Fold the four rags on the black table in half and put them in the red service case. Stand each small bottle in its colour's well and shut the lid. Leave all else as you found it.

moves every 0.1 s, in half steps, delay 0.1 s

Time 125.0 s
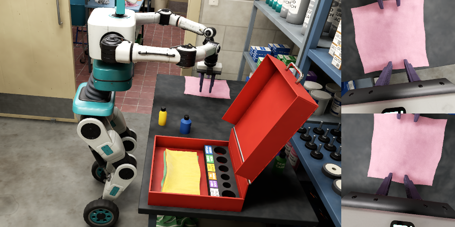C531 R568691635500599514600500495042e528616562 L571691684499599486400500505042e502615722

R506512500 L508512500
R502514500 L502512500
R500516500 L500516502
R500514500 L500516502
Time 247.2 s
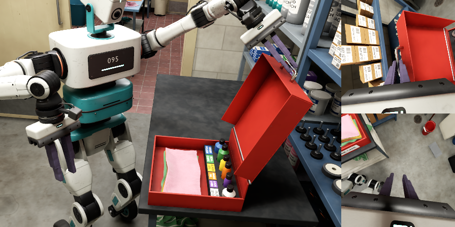C531 R442655411514598490443500418032e360607431 L602583465570564468433574502010e540569555

L452486502498500502500
L452488502498500504500
L452490502
L452490502
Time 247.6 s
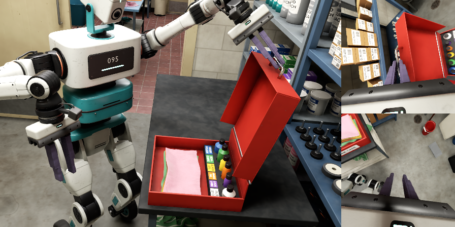C531 R442655411514598490443500418032e360607431 L591581465568566468431572502010e538566556

L462492502498500502500
L472494501
L484494501498500502500
hold
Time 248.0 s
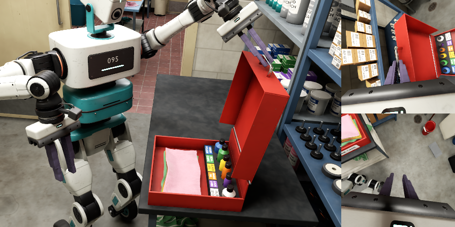C531 R442655411514598490443500418032e360607431 L583581466567567468430572502010e537564557

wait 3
L498494502
L498492502
hold
hold
L488492502e494490506
L478492503
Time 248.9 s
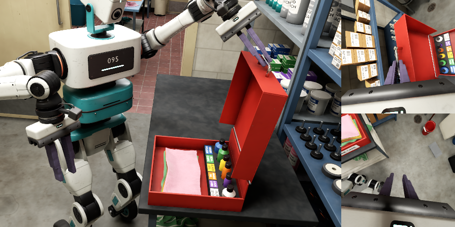C531 R442655411514598490443500418032e360607431 L583581466567567468429571502010e537564557

L464494503498500500500
L456494504498500502500
L448496504498500504500
L444498504
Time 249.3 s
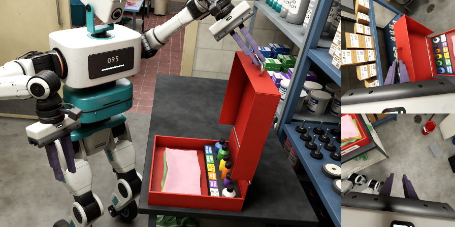C531 R442655411514598490443500418032e360607431 L576581466567567468429571502010e535562558

L440500504498500502500
L440502504498500504500
L440506504
L440508504498500504500
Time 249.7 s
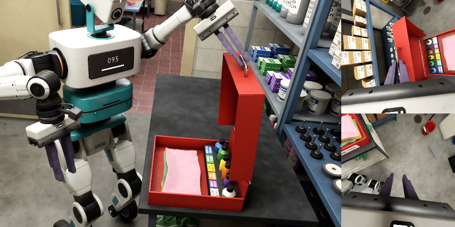C531 R442655411514598490443500418032e360607431 L564582466565569468428569502010e533560558

L442510504
L444512504498500504500
L444516506
L444518506498500504500
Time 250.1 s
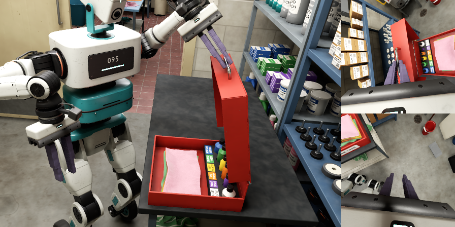C531 R442655411514598490443500418032e360607431 L552586466564570468426568502010e531559557

L446520506
L448522506500500504500
L448524506500500504500
L450528506500498504500
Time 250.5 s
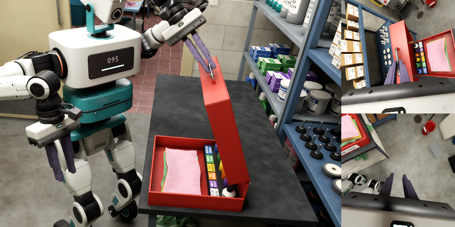C531 R442655411514598490443500418032e360607431 L540591466562571467425566502010e530558556

L450530506
L452532506500500504500
L454534506500500506500
L456536506
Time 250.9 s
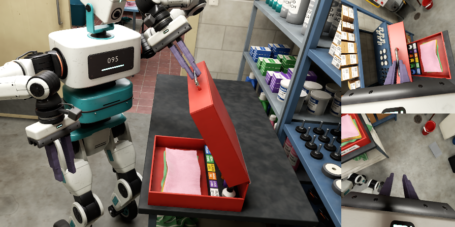C531 R442655411514598490443500418032e360607431 L530597466561572467424565501010e527557553

L458538506502498504500e485498483
L458540506502498504500
L460542504502500506500
L462542504
